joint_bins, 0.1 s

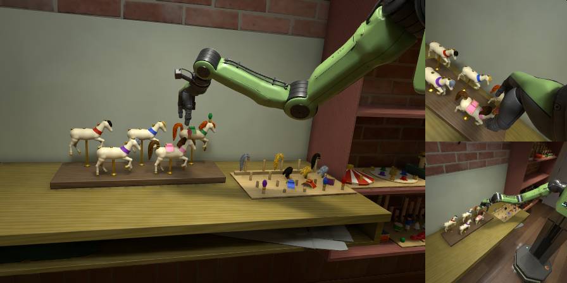R joints 24 41 87 -89 61, 541 -536 235, 8 -11 -99, 33 -93 13, 38, tips 15 11 125, 15 83 126, 6 44 75, -10 40 66. Torso joints 811. Base. Camera 493 454 412, -5 -97 -25, -100 4 7

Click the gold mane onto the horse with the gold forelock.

126 129 131 127 130 99 128 128 128 128 128 128 128 128 128 128 128 128 128 114 128 126
